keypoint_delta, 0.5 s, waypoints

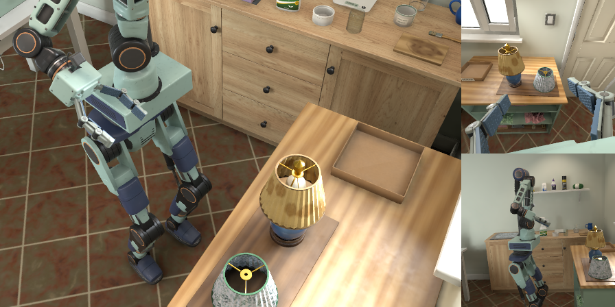R -235 796 753, 74 48 -47, -40 -26 -88, 121. Base. Camera 1174, 0 76 65, 100 0 0

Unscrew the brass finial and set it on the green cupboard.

R645473487462538478445554509 B500500500
